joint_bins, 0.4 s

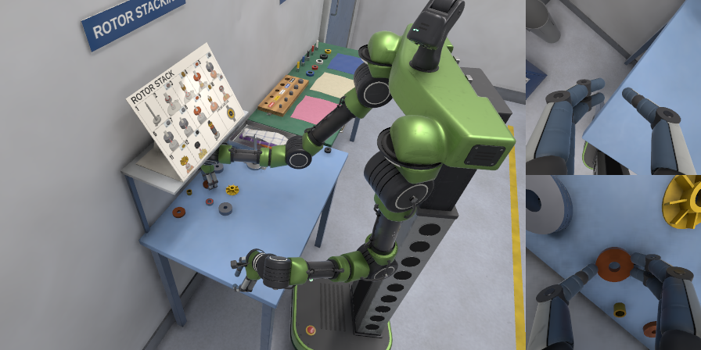R joints -2 29 62 -33 -68 -121, 684 -251 16, -1 0 -100, -64 77 1, 45, tips 0 -31 144, 12 32 146, -12 31 146. L joints 23 -13 125 50 -90 82, 464 262 107, 47 0 -88, 23 -97 12, 24, tips 0 21 146, 12 -20 147, -12 -20 146. Torso joints 638. Base. Camera 351 830 1153, 6 -71 -70, -99 -10 2

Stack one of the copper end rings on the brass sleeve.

128 127 133 129 125 126 58 128 128 128 128 128 128 128 128 128 128 128 128 128 128 128 49 128 128 128 128 128 128 128 128 128 128 128 128 128
